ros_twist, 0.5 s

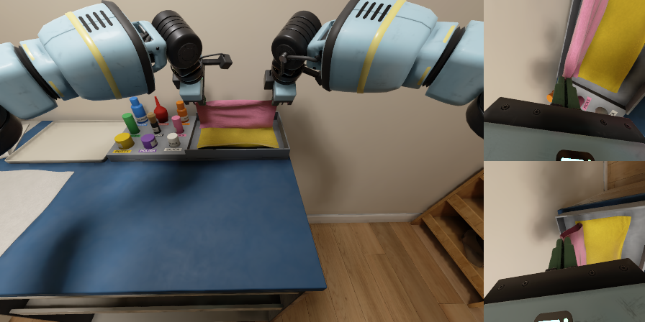R 732 -101 128, 55 0 -83, -83 0 -55, 2. L 733 118 128, 55 -1 -83, -83 -1 -55, 2. Base. Head 0 45. Camera 219 0 387, 71 0 -71, 0 -100 0

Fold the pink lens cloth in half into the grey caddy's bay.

right_twist: {linear: {x: -0.060, y: 0.001, z: -0.044}, angular: {x: 0.00, y: 0.00, z: 0.00}}
right_gripper: {position: 0.000}
left_twist: {linear: {x: -0.061, y: 0.000, z: -0.044}, angular: {x: 0.00, y: 0.00, z: 0.00}}
left_gripper: {position: 0.000}
cmd_vel: {linear: {x: 0.000, y: 0.000}, angular: {z: 0.000}}
head: {pan: 0.00, tilt: 0.00}
